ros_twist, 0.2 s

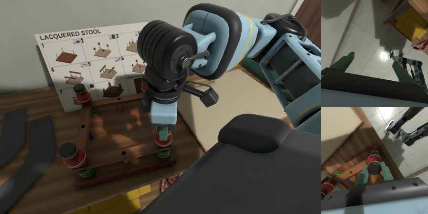R 353 -192 157, 0 1 -100, -74 67 0, 35. L 303 548 156, 0 0 -100, 0 -100 0, 110. Base. Head -39 47. Camera 190 -50 469, 53 -43 -73, -63 -78 0

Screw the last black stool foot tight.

right_twist: {linear: {x: 0.000, y: 0.000, z: 0.000}, angular: {x: 0.02, y: 0.02, z: -1.42}}
right_gripper: {position: 0.025}
left_twist: {linear: {x: 0.000, y: 0.000, z: 0.000}, angular: {x: 0.00, y: 0.00, z: 0.00}}
left_gripper: {position: 0.110}
cmd_vel: {linear: {x: 0.000, y: 0.000}, angular: {z: 0.00}}
head: {pan: 0.00, tilt: 0.00}
